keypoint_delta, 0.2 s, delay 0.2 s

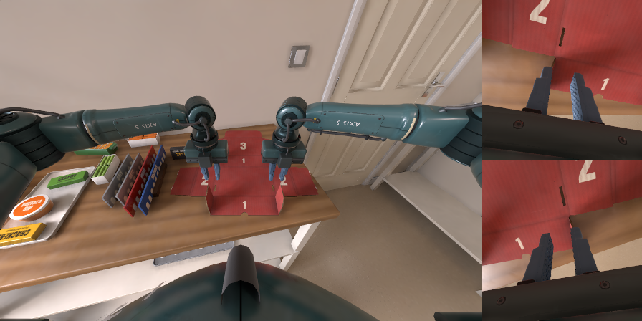R 113 374 342, -2 100 0, 100 2 -1, 24. L -90 373 344, 2 100 0, 100 -2 0, 24. Base. Head 0 42. Camera 475, 0 67 74, 100 0 0

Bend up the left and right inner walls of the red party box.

R580527545450496499533503499 L419527544551495501470504501 B500500500
